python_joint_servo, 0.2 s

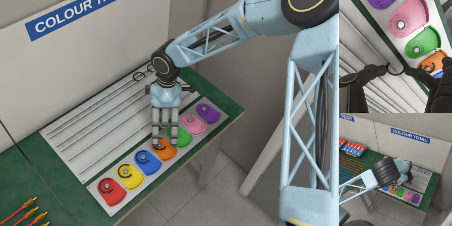R joints 47 59 36 101 -51 37 -131, 692 -225 35, 2 4 -100, -85 52 0, 41, tips 0 -33 158, 30 118 162, 0 32 160, -30 119 162. Torso joints 599. Camera 186 172 951, 44 -38 -81, -58 -81 6
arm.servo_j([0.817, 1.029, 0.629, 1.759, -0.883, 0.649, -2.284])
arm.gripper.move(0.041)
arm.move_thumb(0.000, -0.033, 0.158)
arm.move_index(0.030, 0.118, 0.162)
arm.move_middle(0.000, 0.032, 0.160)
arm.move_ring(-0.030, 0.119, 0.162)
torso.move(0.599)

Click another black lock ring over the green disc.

arm.servo_j([0.874, 1.008, 0.641, 1.845, -0.934, 0.623, -2.402])
arm.gripper.move(0.026)
arm.move_thumb(0.000, -0.031, 0.157)
arm.move_middle(0.000, 0.029, 0.159)
arm.move_ring(-0.030, 0.121, 0.161)
